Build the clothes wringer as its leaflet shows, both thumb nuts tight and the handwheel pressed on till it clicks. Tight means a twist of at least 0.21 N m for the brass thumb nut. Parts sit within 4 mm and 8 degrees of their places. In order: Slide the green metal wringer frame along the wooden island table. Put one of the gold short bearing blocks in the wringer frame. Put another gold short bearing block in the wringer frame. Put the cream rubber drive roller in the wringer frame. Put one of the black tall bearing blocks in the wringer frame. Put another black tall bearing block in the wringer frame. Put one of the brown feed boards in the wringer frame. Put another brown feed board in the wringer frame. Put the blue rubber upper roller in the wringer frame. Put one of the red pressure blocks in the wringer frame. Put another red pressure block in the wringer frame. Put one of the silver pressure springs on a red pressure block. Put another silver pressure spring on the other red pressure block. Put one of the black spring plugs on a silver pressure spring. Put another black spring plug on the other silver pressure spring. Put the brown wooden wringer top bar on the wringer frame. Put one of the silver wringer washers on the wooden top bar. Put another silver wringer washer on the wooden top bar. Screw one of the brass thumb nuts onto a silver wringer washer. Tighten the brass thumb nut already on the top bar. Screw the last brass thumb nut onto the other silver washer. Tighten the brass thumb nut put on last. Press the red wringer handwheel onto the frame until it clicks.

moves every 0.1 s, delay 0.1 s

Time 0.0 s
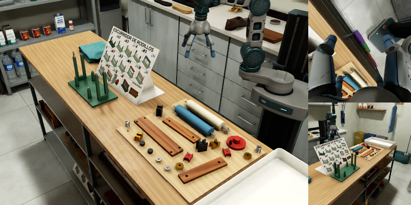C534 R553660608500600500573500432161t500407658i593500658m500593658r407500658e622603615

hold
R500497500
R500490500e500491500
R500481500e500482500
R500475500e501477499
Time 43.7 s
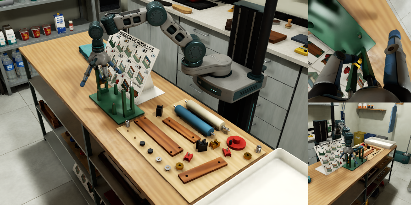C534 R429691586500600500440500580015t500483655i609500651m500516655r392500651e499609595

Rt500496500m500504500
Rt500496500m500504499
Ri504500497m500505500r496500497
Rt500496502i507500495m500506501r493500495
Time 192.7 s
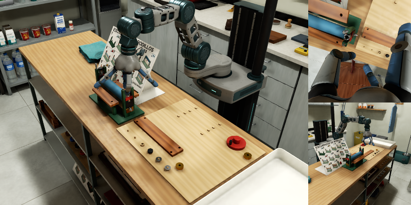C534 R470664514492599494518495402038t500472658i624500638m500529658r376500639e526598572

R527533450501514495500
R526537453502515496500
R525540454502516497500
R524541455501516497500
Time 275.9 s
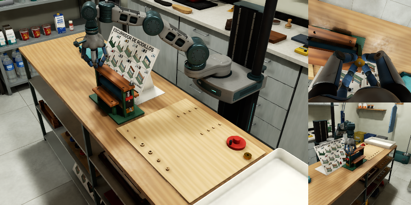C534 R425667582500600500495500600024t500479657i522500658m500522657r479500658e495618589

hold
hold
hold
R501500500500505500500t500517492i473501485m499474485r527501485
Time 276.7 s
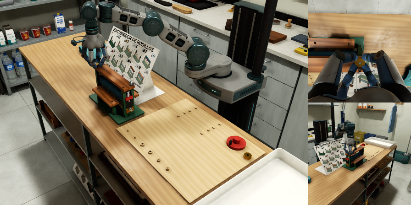C534 R425667582500600500516500599023t500479657i522500658m500521657r480500657e495619589

hold
hold
R500499500500501500500
hold
Ri472501484m499474485r526501485
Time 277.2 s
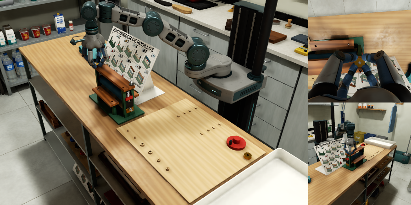C534 R425667582500600500521500598023t500479657i521500657m500521657r480500658e495619589

R501500501500505500500
R501500501500512500500
R500499500500517500500i472501483r526501485
R500499500500517500500
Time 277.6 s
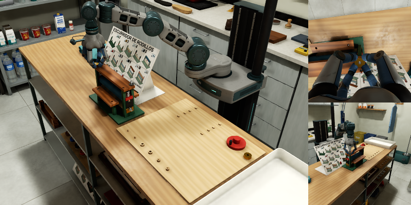C534 R425667582500600500528500596022t500479657i521500657m500520657r480500657e495619589

R500499501500516500500
R501499500500516500500
R501499500500513500500
hold
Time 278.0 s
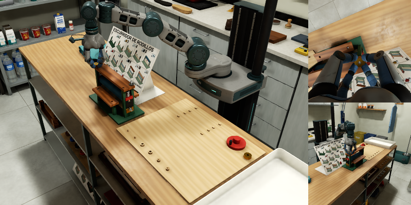C534 R425667582500600500550500587022t500480657i521500657m500520657r480500657e495619589

hold
hold
Rt500508496i486501493m500486493r514501493
Rt500501500i499500500m500501500r501500500
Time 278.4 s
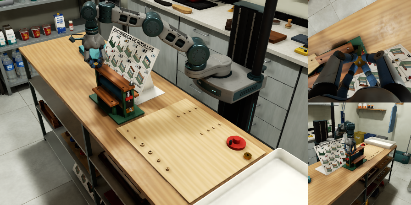C534 R425667582500600500554500584022t500479657i521500657m500520657r480500657e495619589

Rt500498500i502500500m500502500r498500500
R500500501t500496500i504500500m500504500r496500500
R500500501t500493499i506500499m500507499r491500499
Rt500493499i506500499m500506500
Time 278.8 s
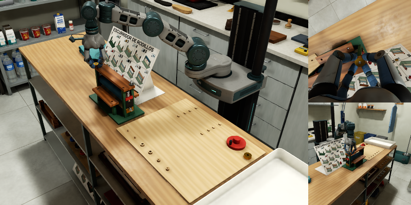C534 R425667582500600500554500584027t500477657i524500658m500523657r478500658e495619589

Rt500496500i503500500r495500500
Rt500499501
hold
hold
hold
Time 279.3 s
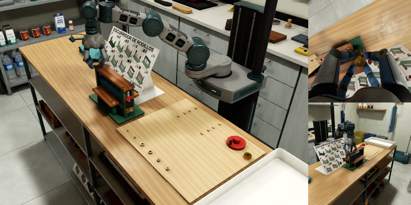C534 R425667582500600500555500584039t500471658i529500657m500528657r471500657e495619589

R502487499500500502500t500497500i503500500m500504501r497500500
R506476495499499504500
R518480487498496506500r498500500
R529491479498494508500m500501500
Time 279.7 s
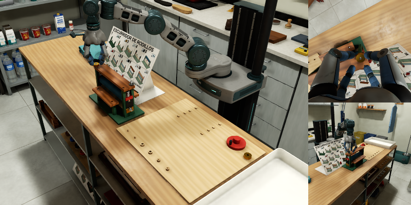C534 R427661581496600498554503584044t500468658i531500657m500531658r468500658e497617588

R538496472499492509500
R547499468501489504500
R552499467503487499500
R554499464503486497500
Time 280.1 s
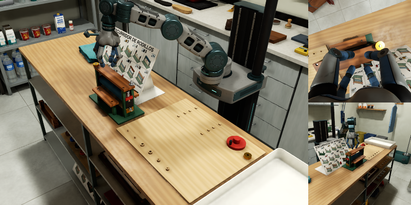C534 R443659569488599495541510591045t500468658i532500657m500532658r468500658e515616572

R555499461503485496500
R555498461503484497500
R554498462502483497500
R555498462502483498500
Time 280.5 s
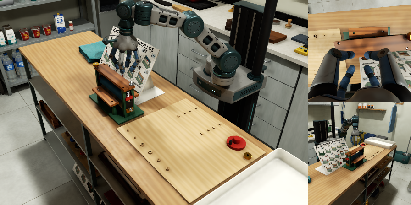C534 R466657553492600496520506598045t500468658i532500657m500532658r468500658e536610564

R555498461501482498500
R555498461501481499500
R554498462501481499500
R554498462501481500500
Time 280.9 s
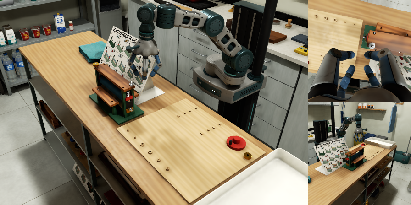C534 R490656537494600495493505600045t500468658i532500657m500532658r468500658e556607558

R554498462500481500500
R554498462499481500500
R553498462499481500500
R553498462500480500500
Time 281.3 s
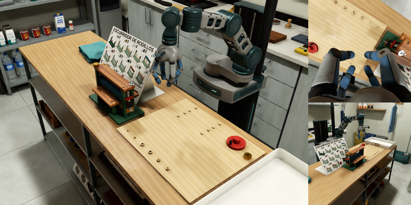C534 R513655520495600493465505594045t500468658i532500657m500532658r468500658e573606556

R553497462500480501500
R554497462499481501500e531503497
R554497463499481500500e527504496
R553497463499481500500e525503495
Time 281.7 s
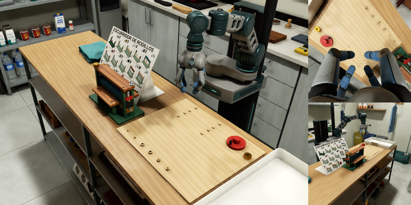C534 R536655504496599491440505580045t500468658i532500657m500532658r468500658e587606554

R552497462498482501500e524504491
R553497462498482501500e522505489
R553499462498483500500
R552504463499484500500
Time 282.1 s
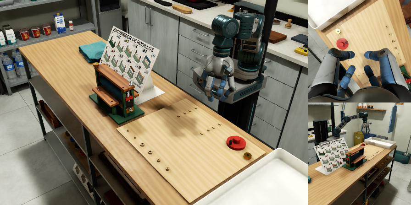C534 R559653488497599488420505560045t500468658i532500657m500532658r468500658e597607551

R551510463500484500500
R548521465503485500500
R542534468505487500500
R533547474507490500500
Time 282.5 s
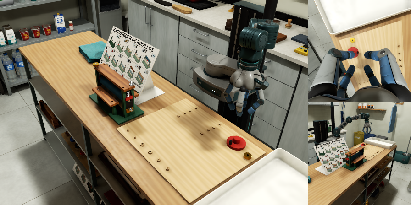C534 R581660473499600491409503541045t500468658i532500657m500532658r468500658e605610543

R524555481507493500500
R514561488505495499500
R508561493
R503556498500499500500e507557496
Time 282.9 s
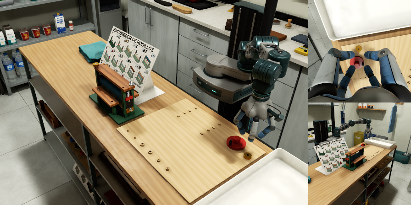C534 R590684466500600500405500531045t500468658i532500657m500532658r468500658e609624533

R500546500e504546501
R499531500e501532503
R499517500e500518502
R500507501
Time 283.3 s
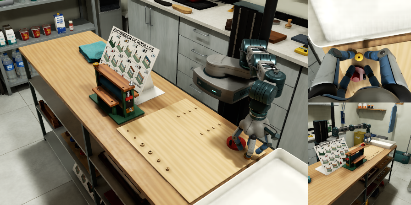C534 R591701466500600500405500531045t500468658i532500657m500532658r468500658e611643532

R500503500
hold
R499500500
hold
hold
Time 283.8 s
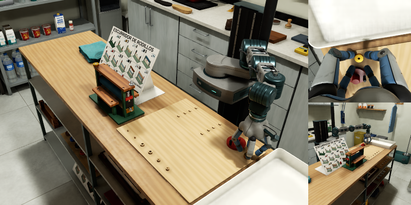C534 R591702466500600500405500531045t500468658i532500657m500532658r468500658e611646532

R500509502
R501517503
R501517502
R501512501
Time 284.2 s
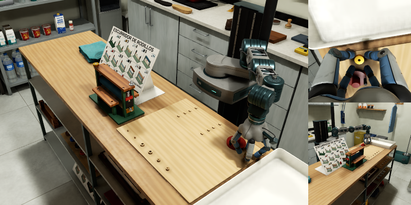C534 R591707466500600500405500531045t500468658i532500657m500532658r468500658e611649532

R499507500
hold
hold
hold
Rt500511500i489500500m500489500r511500500
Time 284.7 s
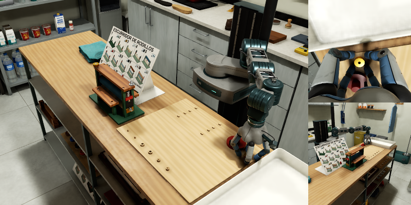C534 R591709466500600500405500531045t500468658i532500657m500532658r468500658e612653532

Rt500504499i495500499m500495499r505500499
Rt500507497i489500496m500489496r511500496
Rt500510495i484500493m500484493r516500493
hold
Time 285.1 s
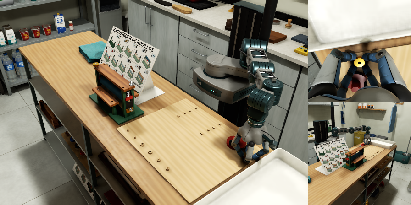C534 R591709466500600500405500531028t500476656i523500655m500522655r477500656e612653532

Rt500507498
hold
hold
hold
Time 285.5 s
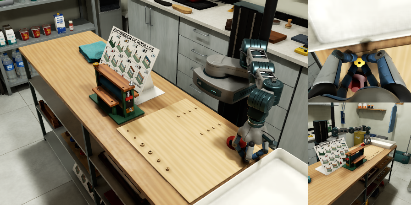C534 R591709466500600500405500531023t500478656i521500655m500520655r479500656e612653532

R497487502r512500495
R495476503
R496480503500499499500
hold
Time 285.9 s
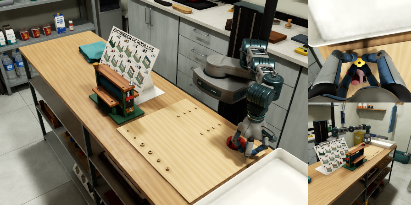C534 R590703467500600500405500531023t500478656i521500655m500520655r479500656e611648533

hold
hold
R500492500
R500484500
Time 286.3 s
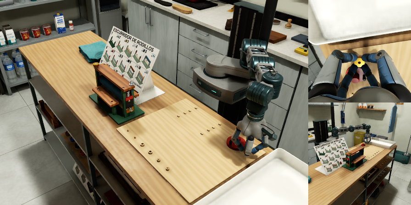C534 R590702467501600500405500530023t500478656i521500655m500520655r479500656e611647533

R500477500
R500475500
R500483500
R499493501
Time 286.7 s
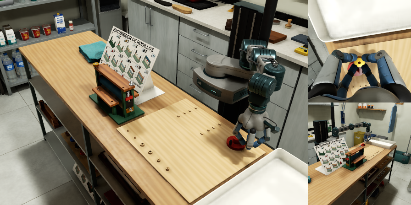C534 R589693467500600500405500530023t500478656i521500655m500520655r479500656e610638533

hold
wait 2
R499499500
R497498499500498500500
R493497498500494500500
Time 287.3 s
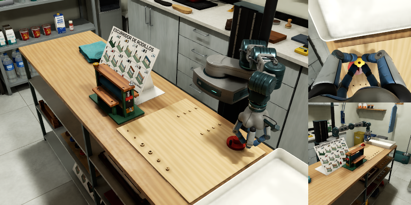C534 R589692467501600500405500530023t500478656i521500655m500520655r479500656e610637533

R488496497500491500500
R483494497500488500500
R480493496500485500500e487491494
R476491496500482500500e485490492
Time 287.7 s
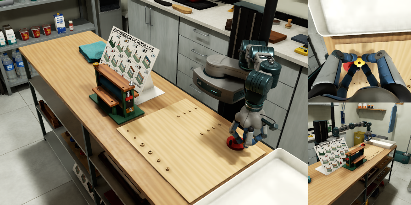C534 R585691466500600500402500518023t500478656i521500655m500520655r479500656e607634532

R472490496500479500500e482489492
R468489497500476500500e478489495
R465488498500474500500e476486494
R461487500500472500500e474487494
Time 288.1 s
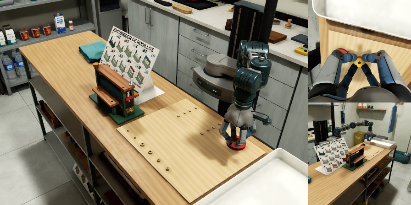C534 R573687464500600501401500487023t500478656i521500655m500520655r479500656e599630529

R457486501500469500500e471486496
R454485504500467500500e468484500
R452485506500465500500e466483502
R450485509500464500500e465483501
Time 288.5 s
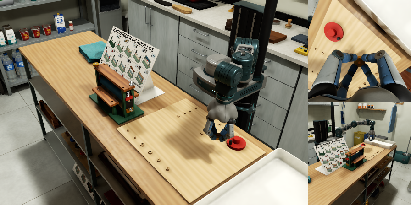C534 R555681465499600501416500445023t500478656i521500655m500520655r479500656e587623528

R449484512500463500500e465484504
R448484516500461499500e462485508
R448484521501460499500e462484511
R448485524501460500500e463481514
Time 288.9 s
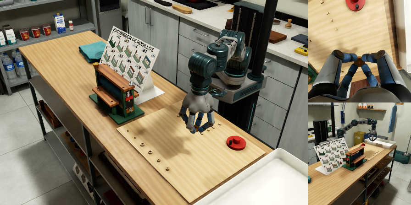C534 R534675469499600501458500409023t500478656i521500655m500520655r479500656e572616530

R449485527500459500500e465483517
R451486531500459499500e465485521
R452486534500459499500e466486523
R455487536500460500500e468484524
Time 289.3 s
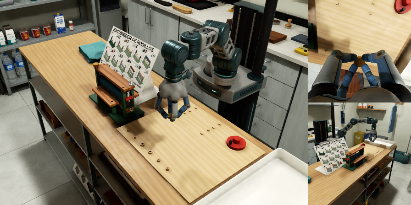C534 R512669481499600501517501401023t500478656i521500655m500520655r479500656e556609537

R458488538500461500500e470485527
R462489540500461499500e473487529
R465490541500462499500e475488530
R469490541500464500500e478489530
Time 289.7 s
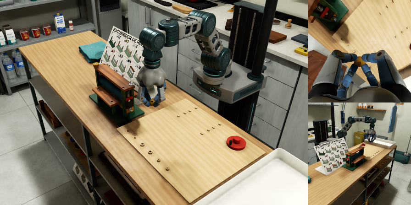C534 R493664497499600501569501428023t500478656i521500655m500520655r479500656e544603548

R472491541500466500500e481490530
R475492540500468499500i489501495m500490496r512501494e484491530
R479493538500470499500e486492528
R483494536500472500500e489493527
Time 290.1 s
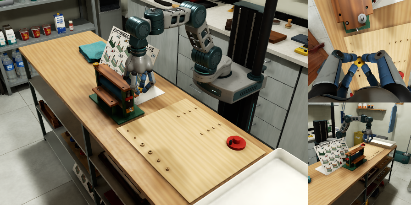C534 R481660514500600500596500471023t500478656i521500655m500520655r479500656e535598561

R486495534500474500500e492494526
R488496531500477500500e493495524
R490496527500480499500
R492497524500483499500
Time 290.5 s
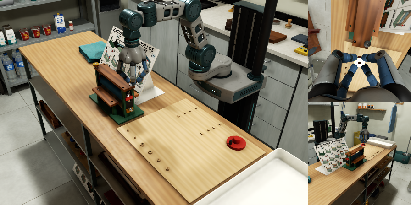C534 R475658529500600500600500509023t500478656i521500655m500520656r479500656e532595573

R494497520500486500500
R496498515500489500500
R498499511500492500500
R499500507500496500500
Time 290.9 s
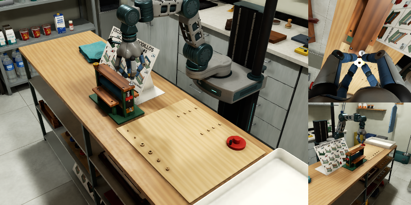C534 R472657537500600500595500531023t500478656i521500655m500520656r479500656e531594579

R499499503500498500500
hold
hold
Ri489501495r513501494
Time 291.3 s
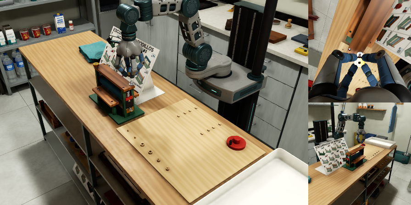C534 R471657539500600500594500535023t500478656i521500655m500520656r479500656e531594580

R501500500
R501505500i489501495r513501494
R500510500i489501495r513501494
R500511500i489501495r512501494
R500509500i489501495r512501494
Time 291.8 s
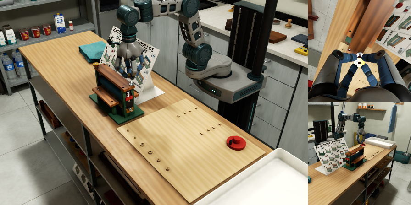C534 R472659539500600500594500535023t500478656i521500655m500520656r479500656e531594580

R501505500i489501495r513501494
Ri489501495r513501494
R500500500i489501495r513501494
Ri489501495r513501494
Ri489501495r513501494
Ri489501495r513501494
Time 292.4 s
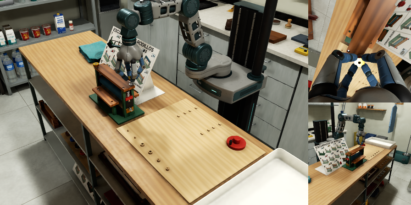C534 R472661539500600500594500535023t500478656i521500655m500520656r479500656e531594580

Ri489501495m501489495r513501494
Ri489502495m501489495r513502494
Ri489502495r513502494
R500500500i489502495r513502494
R500501500i489502495r513502494
R500503500i489502495m501489495r513502494
R500505500i489502495m501489495r513502494
R500506500i489502495m501489495r513502494
R500506500i489502495m501489495r513502494
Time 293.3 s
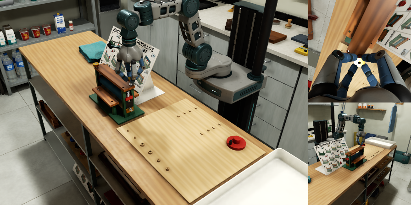C534 R472663539500600500594500535023t500478656i521500655m500520656r479500656e531594580

R500497500t500506498i489502495m501489495r513502494
Ri489502495m501489495r512502494
R500497500i489502495m501489495r513502494
Ri489502495m501489495r513502494
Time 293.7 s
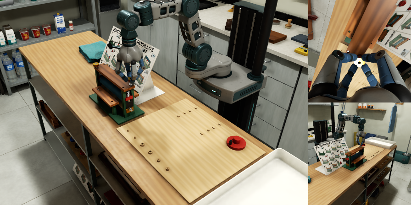C534 R472663539500600500594500535023t500478656i521500655m500520656r479500656e531594580

Ri489502495m501489495r513502494
Ri489502495m501489495r513502494
Ri489502495m501489495r513502494
R500501500i489502495m501489495r513502494
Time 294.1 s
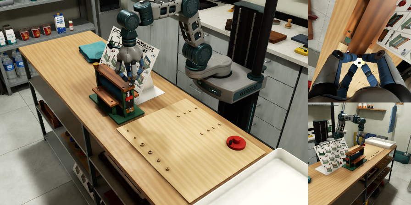C534 R471663539500600500594500535023t500478656i521500655m500520656r479500656e531594580

R500502500i489502495m501489495r513502494
R500504500i489502495m501489495r513502494
R500505500i489502495m501489495r513502494
R500505500i489502495m501489495r513502494
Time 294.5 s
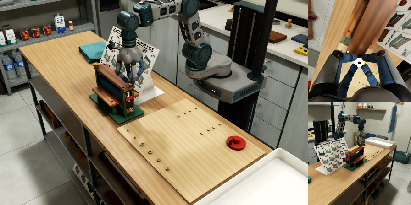C534 R471664539500600500594500535023t500478656i521500655m500520656r479500656e531594580

R500504500i489502495m501489495r513502494
R500504500i489502495m501489495r513502494
R500503500i489502495m501489495r512502494
R500500500i489502495m501489495r512502494
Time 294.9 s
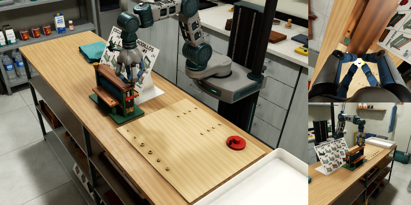C534 R472666539500600500594500535023t500478656i521500656m500520656r479500656e531594580

Ri489502495m501489495r512502494
Ri489502495m501489495r512502494
Ri489502495m501489495r512502494
Ri489502495m501489495r512502494
Ri489502495m501489495r512502494
R500500500500503500500t500507497i488502494m501488494r514502493
R500500500500510500500i487502494m501488494r514502493
